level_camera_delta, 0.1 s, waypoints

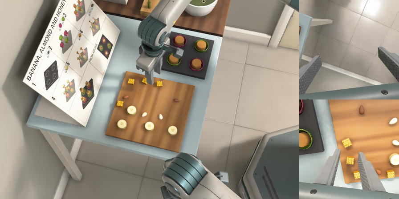R -10 1231 709, 0 100 0, -53 0 -85, 39. L 53 1047 227, 0 100 0, 27 0 -96, 128. Base. Camera 1307, -2 89 45, 100 2 0

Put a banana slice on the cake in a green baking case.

R428512402499500501501 L500500501500500500500 B500500500
